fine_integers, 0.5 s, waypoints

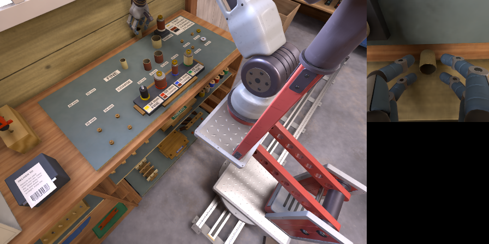R 1008 -88 883, 34 -1 -94, 3 100 0, 43, tips 18 -29 147, 18 29 147, -18 29 147, -18 -29 146. Base. Camera 237 460 1444, 31 -38 -87, -77 -64 1
100813,-8763,88274,430,27955,-28,4284,1814,-2940,14682,1842,2945,14663,-1842,2909,14663,-1842,-2856,14650,0,0,0

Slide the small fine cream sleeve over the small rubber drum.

100826,-8751,85640,434,27951,-27,4290,1814,-2962,14679,1842,2964,14661,-1842,2925,14659,-1842,-2810,14628,1,-6,-3
